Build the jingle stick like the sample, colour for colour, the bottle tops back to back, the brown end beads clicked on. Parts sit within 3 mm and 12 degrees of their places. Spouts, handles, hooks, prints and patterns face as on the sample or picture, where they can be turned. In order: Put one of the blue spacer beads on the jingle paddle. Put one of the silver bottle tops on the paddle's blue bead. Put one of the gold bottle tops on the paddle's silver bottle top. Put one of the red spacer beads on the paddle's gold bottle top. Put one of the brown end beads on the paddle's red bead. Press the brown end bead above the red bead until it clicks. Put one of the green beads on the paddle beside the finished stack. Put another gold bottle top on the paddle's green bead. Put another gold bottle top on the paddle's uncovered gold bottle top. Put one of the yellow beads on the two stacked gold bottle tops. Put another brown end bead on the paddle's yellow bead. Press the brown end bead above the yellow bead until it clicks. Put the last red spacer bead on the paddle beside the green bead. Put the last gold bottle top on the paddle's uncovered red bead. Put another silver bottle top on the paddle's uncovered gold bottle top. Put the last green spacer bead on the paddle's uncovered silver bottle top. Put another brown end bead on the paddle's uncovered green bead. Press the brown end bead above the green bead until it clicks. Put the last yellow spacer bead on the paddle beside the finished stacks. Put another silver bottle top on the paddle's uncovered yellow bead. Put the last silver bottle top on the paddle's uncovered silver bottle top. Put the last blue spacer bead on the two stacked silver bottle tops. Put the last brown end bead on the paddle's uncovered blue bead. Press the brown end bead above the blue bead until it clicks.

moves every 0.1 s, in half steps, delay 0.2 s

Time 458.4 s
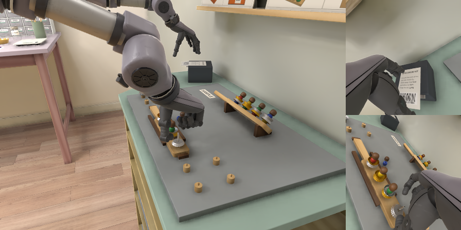C527 R499572371500600500566500575027t515517609i523575610m505544573r489540565l473537558e418478343 L512556516500600500410500456096t515512623i526395624m505394625r484394622l460398603e409489505

R462502605500486500500
R463510607502484499500
R463512607502484499500
R464512605500486500500
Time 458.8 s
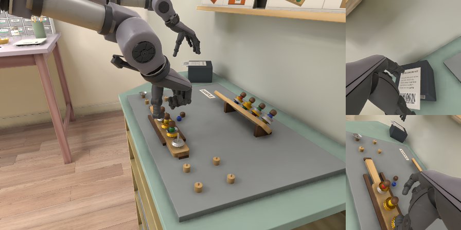C527 R492568389500600499559501581026t515518609i523575610m505544574r489540566l473538559e411483347 L512555516500600500410500456096t515512623i526395624m505394625r484394622l460398603e409489505

R461514608501486502500
R463514607501484502500
R463514604500484500500
R463512607500486500500
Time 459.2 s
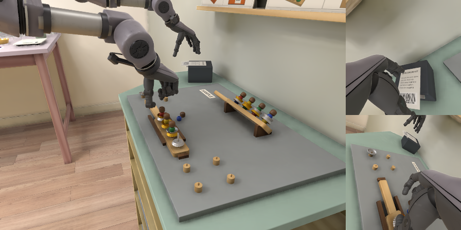C527 R485571411500600500550500587026t515518609i523575610m505544574r489540566l473538559e403496363 L512556516500600500410500456096t515512623i526395624m505394625r484394622l460398603e409489505

R463512607500486500500
R463512607500484500500
R464512605500484500500
R465514594501486502500
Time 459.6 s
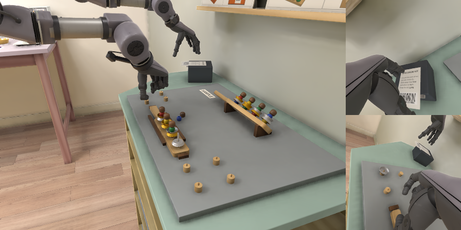C527 R477573433500600500540500592026t515518609i523575610m505544574r489540566l473538559e396505384 L512556516500600500410500456096t515512623i526395624m505394625r484394622l460398603e409489505

R470518582501488502500
R479520558500492500500
R488518537
R495512515500498500500
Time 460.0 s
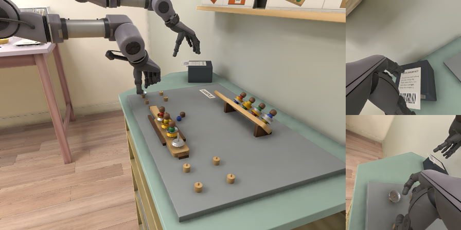C527 R470576452500600500531500595026t515518609i523575610m505544574r489540566l473538559e391508405 L512556516500600500410500456096t515512623i526395624m505394625r484394622l460398603e409489505

hold
hold
hold
R500506500t500503500i500498500
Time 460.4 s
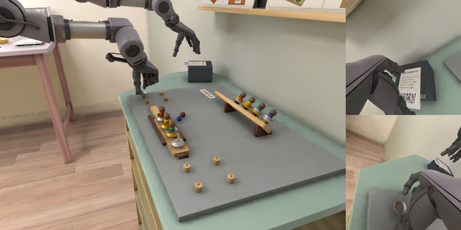C527 R468579457500600500529500596026t515518609i523575610m505544574r489540566l473538559e391508410 L512555516500600500410500456096t515512623i526395624m505394625r484394622l460398603e409489505

R500512500t500506500i499495500
R500512500
Ri499495500
Ri499495500
